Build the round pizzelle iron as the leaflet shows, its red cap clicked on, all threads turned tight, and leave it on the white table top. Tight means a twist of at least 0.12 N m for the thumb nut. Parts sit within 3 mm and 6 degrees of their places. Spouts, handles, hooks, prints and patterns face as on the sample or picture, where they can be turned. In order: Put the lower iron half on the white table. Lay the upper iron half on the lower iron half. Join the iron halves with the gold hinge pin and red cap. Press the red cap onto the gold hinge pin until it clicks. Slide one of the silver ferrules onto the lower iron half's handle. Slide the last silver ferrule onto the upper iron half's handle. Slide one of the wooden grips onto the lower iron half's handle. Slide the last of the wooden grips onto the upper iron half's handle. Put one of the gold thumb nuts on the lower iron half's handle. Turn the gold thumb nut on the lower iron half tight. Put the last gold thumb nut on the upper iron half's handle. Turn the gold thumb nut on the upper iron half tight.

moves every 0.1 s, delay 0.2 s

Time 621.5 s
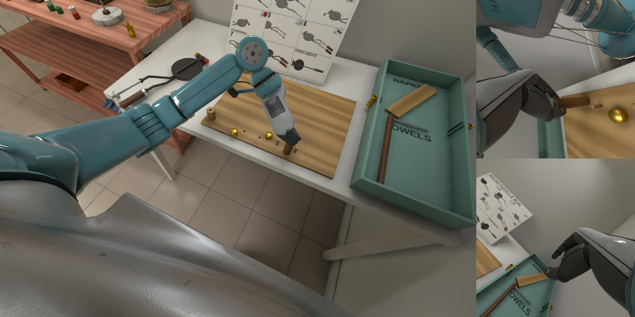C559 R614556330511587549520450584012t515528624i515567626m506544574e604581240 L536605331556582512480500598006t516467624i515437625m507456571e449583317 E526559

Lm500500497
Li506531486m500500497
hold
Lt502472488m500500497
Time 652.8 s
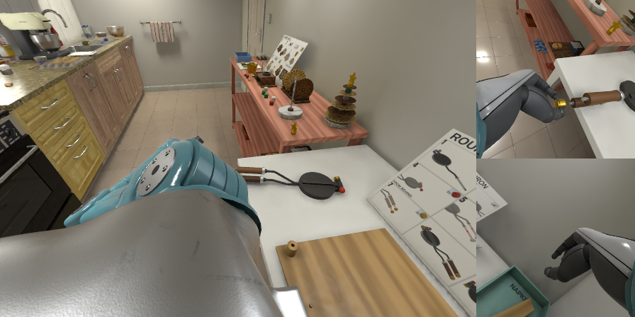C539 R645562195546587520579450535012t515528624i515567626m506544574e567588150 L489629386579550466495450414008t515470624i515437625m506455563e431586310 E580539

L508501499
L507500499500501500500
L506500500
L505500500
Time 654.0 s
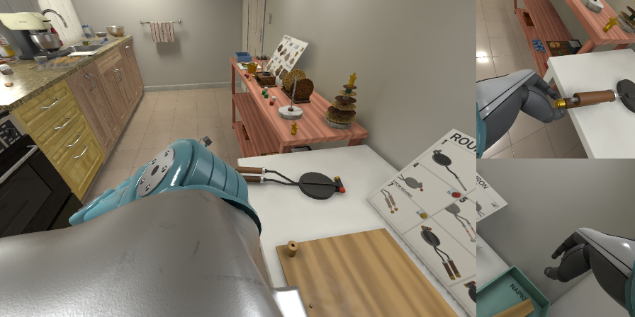C539 R645562195546587520579450535012t515528624i515567626m506544574e567588150 L495629385579551465494450414008t515470624i515438625m506455563e432587312 E580539

Lt503484495i503515495
Lt503483495i503516495
hold
hold
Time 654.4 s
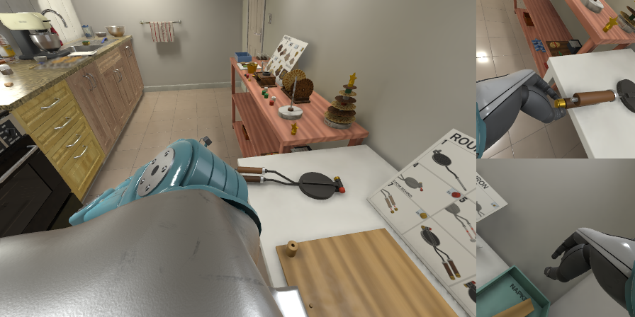C539 R645562195546587520579450535012t515528624i515567626m506544574e567588150 L495629385579551465494450414008t515469624i516438625m506455563e432587312 E580539

hold
hold
hold
hold
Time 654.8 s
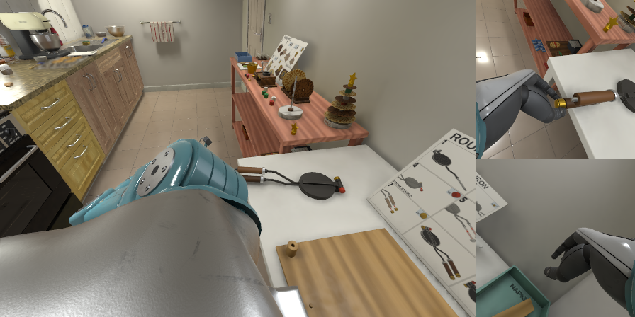C539 R645562195546587520579450535012t515528624i515567626m506544574e567588150 L495629385579551465495450414008t515469624i516438625m506455563e432587312 E580539

hold
hold
hold
hold
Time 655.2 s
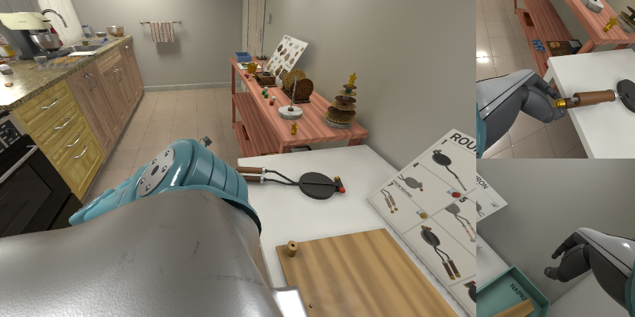C539 R645562195546587520579450535012t515528624i515567626m506544574e567588150 L495629385579551465495450414008t515469624i516438625m506455563e432587312 E580539

L503500498515500499500
L504499497530500497500t504475491i503524490m500500501
L504499495537500497500t505469487i505530486
L503500496538500497500t505468486
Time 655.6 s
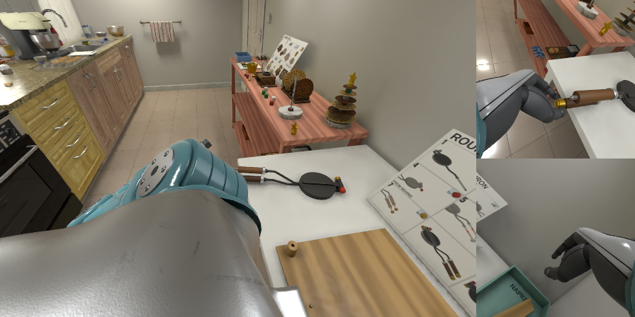C539 R645562195546587520579450535012t515528624i515567626m506544574e567588150 L495629385579556477494469405007t515469624i515439625m506455563e433591304 E580539

L503500496538500497500i506531485
L502501496538501497500m500500499
L502501496538501496500e540528474
L502502497538500496500e542524484
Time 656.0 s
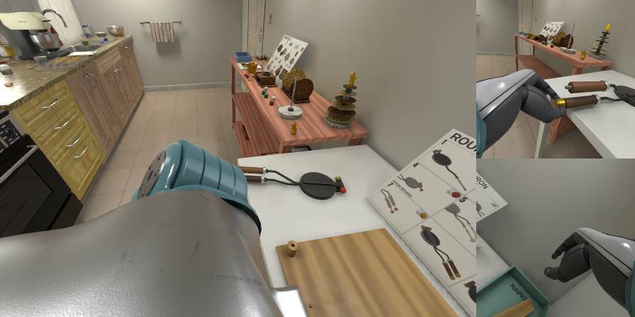C539 R645562195546587520579450535012t515528624i515567626m506544574e567588150 L496629385581558504493516402006t515468624i516438625m506455563e440600291 E580539

L501502497538500497500
L501502497538501497500
L502503498538501497500
L502503498538500497500
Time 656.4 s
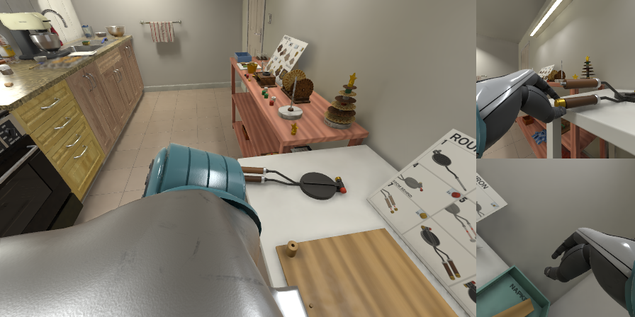C539 R645562195546587520579450535012t515528624i515567626m506544574e567588150 L496629385584544532494565424006t516468624i516438625m507455562e458611283 E580539

L502503498538500497500
L501503499535500497500
L500501500523500498500
L498500500
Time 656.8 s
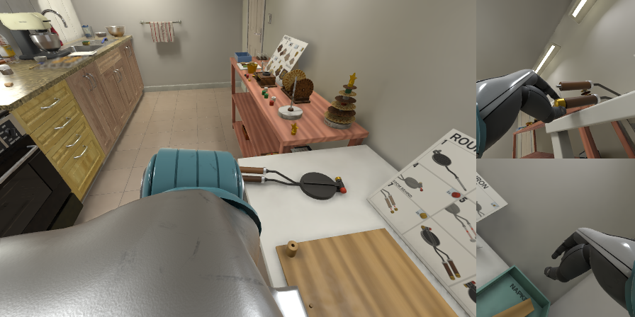C539 R645562195546587520579450535012t515528624i515567626m506544574e567588150 L496629384585515550498597475006t516468624i516439625m507455562e472615299 E580539

L495499500
L493499500
L490499501
L489499501
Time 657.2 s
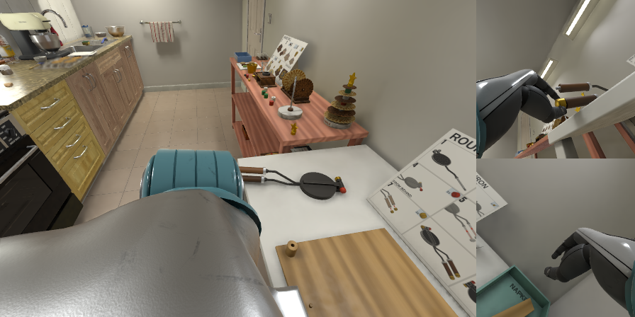C539 R645562195546587520579450535012t515528624i515567626m506544574e566588150 L495629385585510551499598482007t517469624i516439625m507455562e472614302 E580539

hold
hold
hold
hold
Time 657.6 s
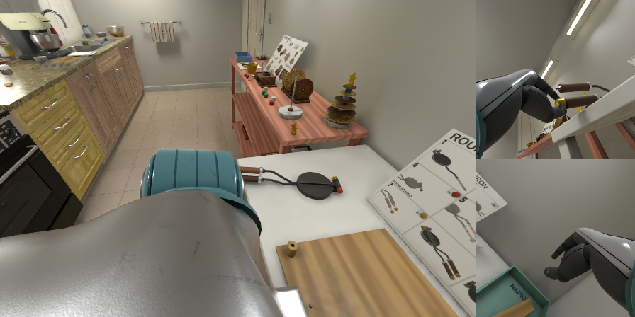C539 R645562195546587520579450535012t515528624i515567626m506544574e566588150 L493629385585510551499598482007t517469624i516439625m507455562e470614303 E580539

hold
L499499500 B499500501
L502499501500501499500 B499499503
L506499501 B500498507
L510499502500502500500 B500497511
L513499502501503500500 B500497514
L516499502501503500500t502468486 B500496516
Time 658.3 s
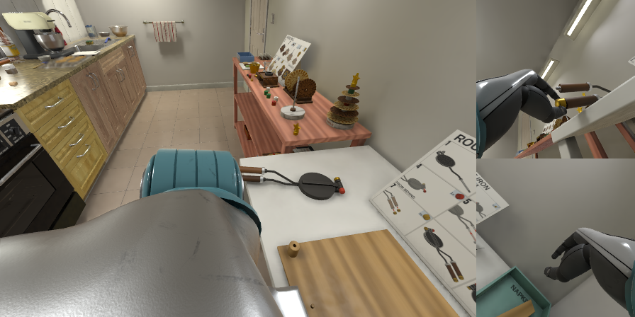C539 R645562195546587520579450535012t515528624i515567626m506544574e566588150 L495629385586510550499598482007t516469624i516439625m507455562e472614304 E580539

L519499503500503500500 B500496518
L521499502500504500500 B499495519
L523499502500505500500 B499495520
L523499502500505500500 B500495521
